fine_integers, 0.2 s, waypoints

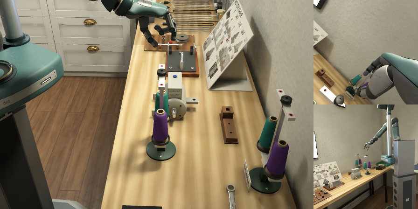R 428 316 424, 25 21 -94, 74 59 33, 22, tips 15 21 125, 15 73 126, 7 43 75. Base. Camera 914 -401 848, -46 65 -60, 82 58 0
42764,31618,42401,12894,26742,4560,2182,1521,2110,12466,1514,7257,12572,659,4327,7461,0,0,0

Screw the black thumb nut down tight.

42784,31618,42812,12742,26679,4695,2162,1525,2144,12461,1540,7283,12543,653,4344,7391,-1,0,-4
